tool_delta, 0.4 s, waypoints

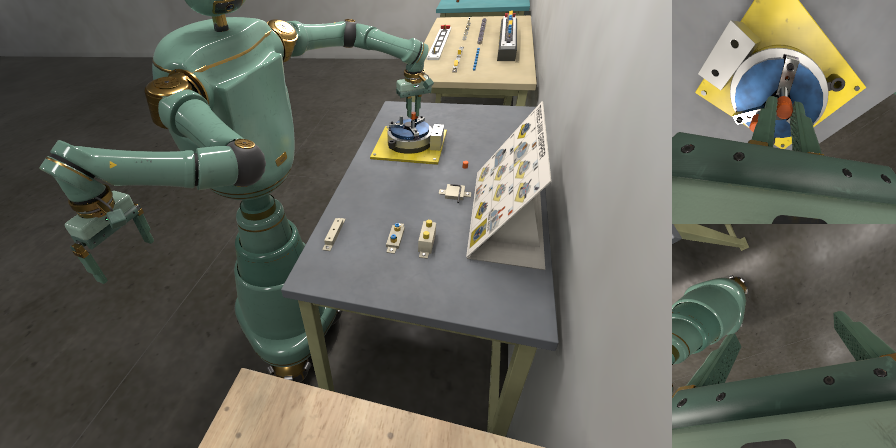R -476 531 602, 0 100 0, -44 0 -90, 110. L 213 658 1405, -1 100 0, -98 -1 -21, 18. Base. Camera 805, -6 63 77, 100 10 0

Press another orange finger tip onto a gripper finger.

R500500500 L498500504501508500482 B500500500
